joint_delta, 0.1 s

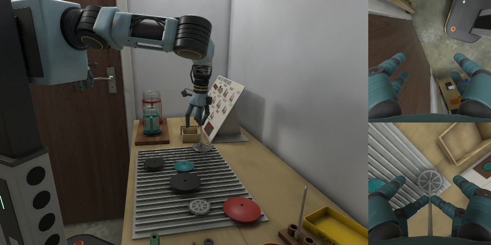R joints 55 83 -77 102 -94 67 -152, 404 -413 887, 1 9 -100, 99 -17 0, 78, tips 19 -47 131, 19 47 131, -19 9 126, -19 -8 125. L joints 83 62 -88 126 -95 89 -100, 383 202 999, 0 0 -100, -97 -26 0, 80, tips 19 48 131, 19 -48 131, -19 -48 131, -19 48 131. Torso joints 760. Base. Camera -470 -758 1201, 86 40 -32, 42 -91 -1

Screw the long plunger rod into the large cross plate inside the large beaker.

R504502504504502508502501t500501500i500500500m500487493r500513493 L500500500500500500500501t500500500i500500500m500500500r500500500 B500500500
